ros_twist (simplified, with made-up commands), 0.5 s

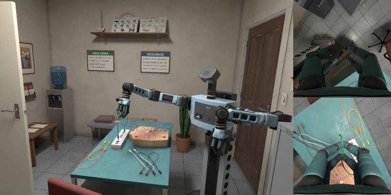R 633 -344 285, 29 8 -95, 28 -96 1, 0, tips 18 -2 131, 19 7 133, -19 4 132, -19 -5 132. L 369 320 211, 0 10 -99, 100 0 0, 23, tips 19 19 131, 19 -20 131, -19 -20 131, -19 19 131. Base. Camera 1261 870 693, -56 -80 -19, -82 57 2

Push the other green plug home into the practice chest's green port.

right_twist: {linear: {x: 0.000, y: 0.000, z: 0.000}, angular: {x: 0.00, y: 0.00, z: 0.00}}
right_gripper: {position: 0.000}
right_thumb: {thumb_x: 0.000, thumb_y: 0.000, thumb_z: 0.000}
right_index: {index_x: 0.000, index_y: 0.000, index_z: 0.000}
right_middle: {middle_x: 0.000, middle_y: 0.000, middle_z: 0.000}
right_ring: {ring_x: 0.000, ring_y: 0.000, ring_z: 0.000}
left_twist: {linear: {x: 0.000, y: 0.000, z: 0.000}, angular: {x: 0.00, y: 0.00, z: 0.00}}
left_gripper: {position: 0.023}
left_thumb: {thumb_x: 0.000, thumb_y: 0.000, thumb_z: 0.000}
left_index: {index_x: 0.000, index_y: 0.000, index_z: 0.000}
left_middle: {middle_x: 0.000, middle_y: 0.000, middle_z: 0.000}
left_ring: {ring_x: 0.000, ring_y: 0.000, ring_z: 0.000}
cmd_vel: {linear: {x: 0.000, y: 0.000}, angular: {z: 0.000}}
